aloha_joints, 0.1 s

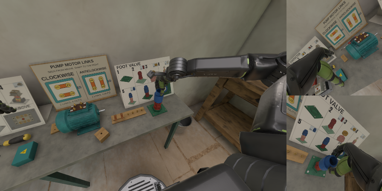R joints 124 58 -122 118 -112 65 -108, 489 -259 170, 0 -1 -100, 99 -12 0, 40, tips 15 18 124, 24 73 125, 6 73 125, -10 41 66, -21 39 59. L joints 3 100 18 121 89 -72 35, 406 370 261, 0 0 -100, -100 0 0, 96, tips 15 12 123, 21 -106 124, 4 -106 125, -13 -107 122, -28 -104 102. Torso joints 364. Base. Head -18 43. Camera 100 -26 539, 70 -23 -68, -31 -95 0
[0.059, 1.753, 0.310, 2.106, 1.559, -1.250, 0.619, 1.00, 0.015, 0.012, 0.123, 0.021, -0.106, 0.124, 0.004, -0.106, 0.125, -0.013, -0.107, 0.122, -0.028, -0.104, 0.102, 2.159, 1.018, -2.135, 2.060, -1.950, 1.130, -1.892, 0.41, 0.015, 0.018, 0.124, 0.024, 0.073, 0.125, 0.006, 0.073, 0.125, -0.010, 0.041, 0.066, -0.021, 0.039, 0.059, 0.364, 0.000, 0.000, 0.000, -0.318, 0.744]

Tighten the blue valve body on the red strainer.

[0.059, 1.752, 0.309, 2.106, 1.557, -1.249, 0.620, 1.00, 0.015, 0.012, 0.123, 0.021, -0.106, 0.124, 0.004, -0.106, 0.125, -0.013, -0.107, 0.122, -0.028, -0.104, 0.102, 2.140, 0.892, -2.128, 2.040, -1.959, 1.355, -1.480, 0.37, 0.016, 0.026, 0.123, 0.023, 0.070, 0.125, 0.006, 0.070, 0.124, -0.010, 0.041, 0.065, -0.021, 0.039, 0.059, 0.365, 0.000, 0.000, 0.000, -0.316, 0.744]
